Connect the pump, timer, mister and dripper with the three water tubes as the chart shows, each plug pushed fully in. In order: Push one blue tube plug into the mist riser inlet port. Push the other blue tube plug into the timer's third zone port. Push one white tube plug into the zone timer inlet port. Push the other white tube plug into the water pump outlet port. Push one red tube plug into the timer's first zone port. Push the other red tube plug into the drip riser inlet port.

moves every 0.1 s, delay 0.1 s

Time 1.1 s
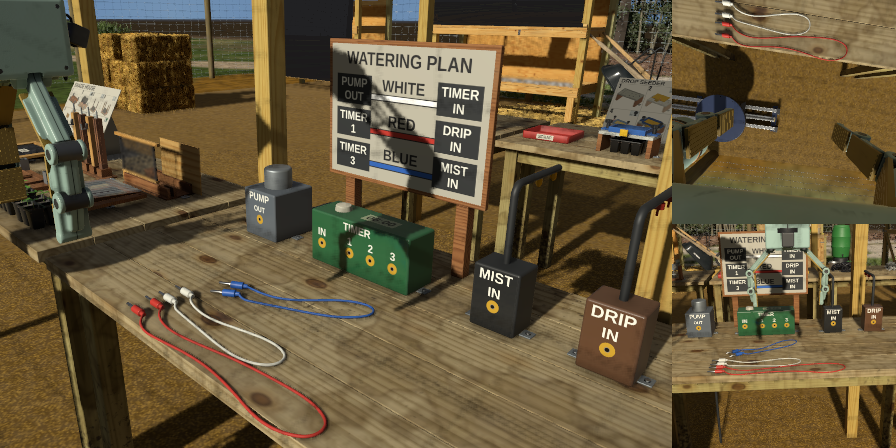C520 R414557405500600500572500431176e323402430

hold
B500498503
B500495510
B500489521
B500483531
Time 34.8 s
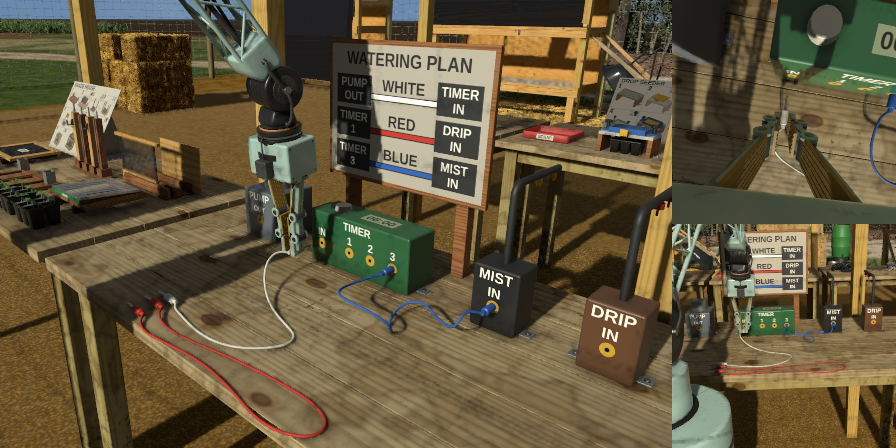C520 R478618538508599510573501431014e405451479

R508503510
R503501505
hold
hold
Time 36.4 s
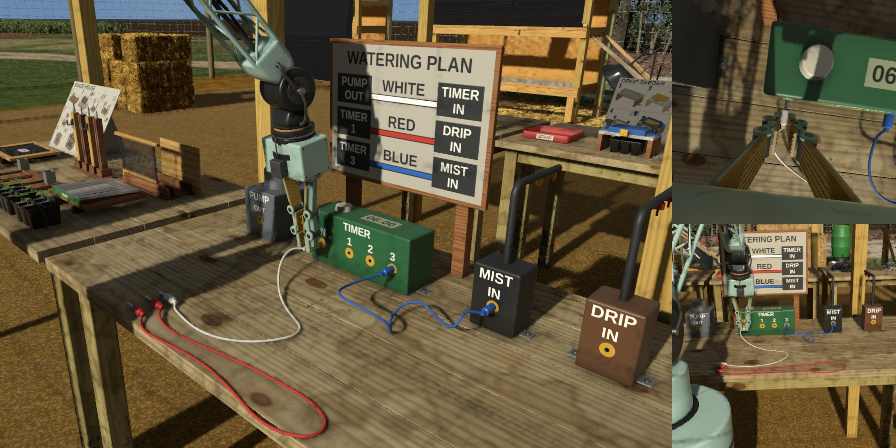C520 R484618544510599511572500431014e406455482

R504500505
R505500505
R505500505
R505500505
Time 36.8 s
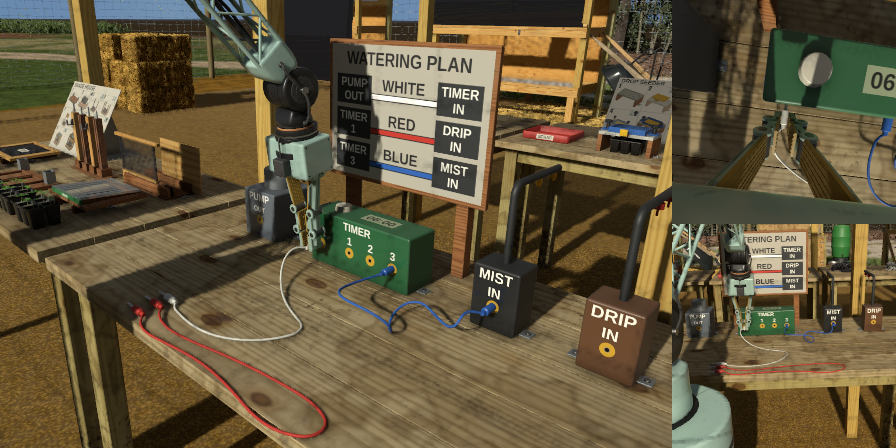C520 R486618546510599511572500431014e407456482

R505500506
R506500507
R508500508
R507500507
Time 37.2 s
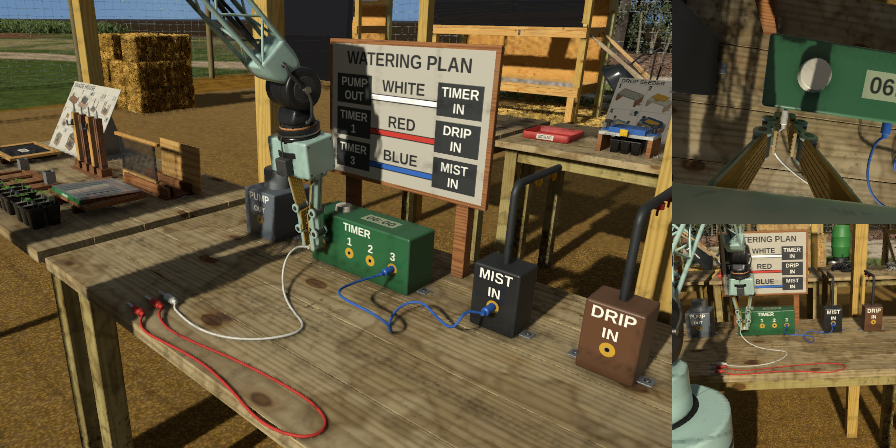C520 R487618547510599510572500431014e408458483

R506500507
R506500506
R505500505
hold
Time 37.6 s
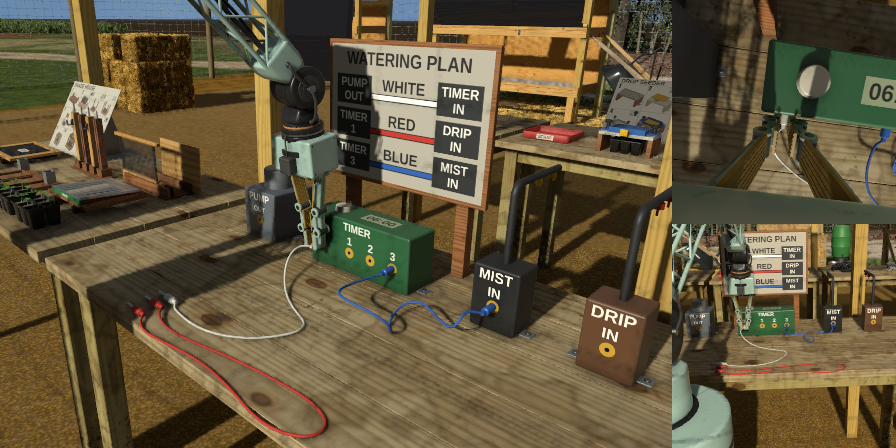C520 R488618548509599510572500431014e408459484

hold
R502500502
R499500500
hold
hold
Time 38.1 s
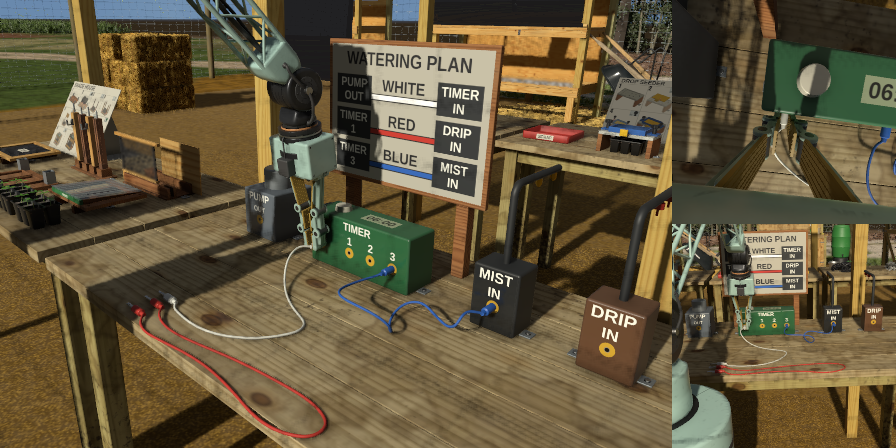C520 R488618548511599511572500431014e408458483

R499500500499500501510
hold
R499500499
hold
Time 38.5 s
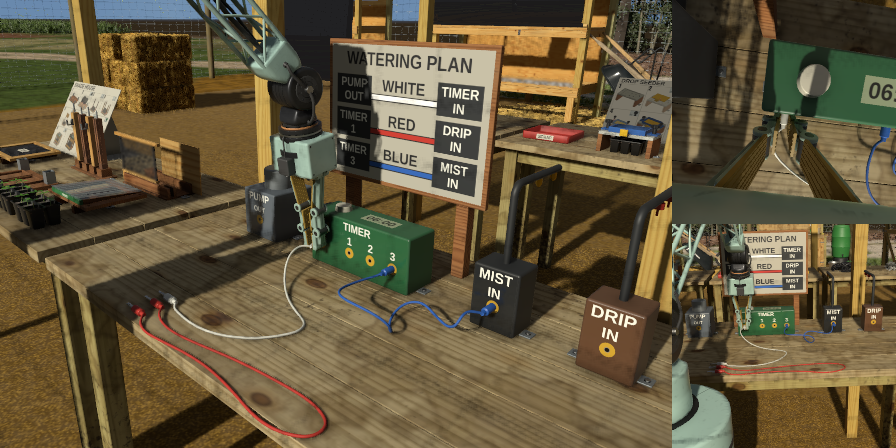C520 R488618548511599510572500430023e408458484

hold
hold
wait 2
R499493499
R495485496
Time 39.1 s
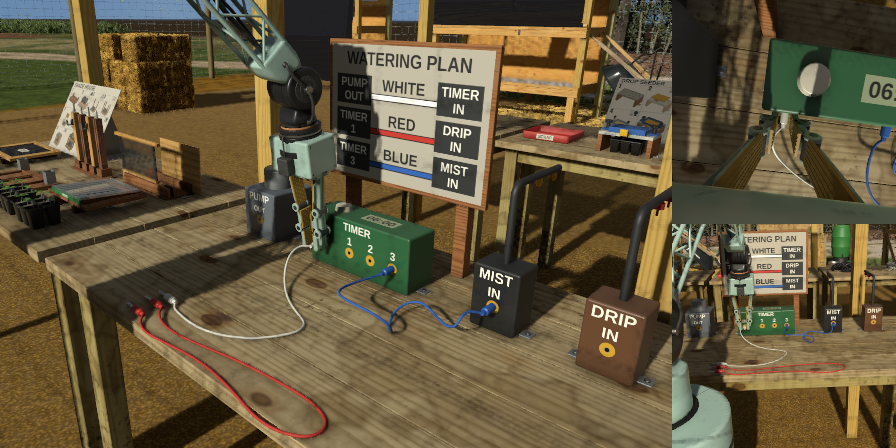C520 R488618548511599510572500431024e407457483

R485477487500496500500
R475474478500491500500
R465478471500484501500
R459486468500477501500
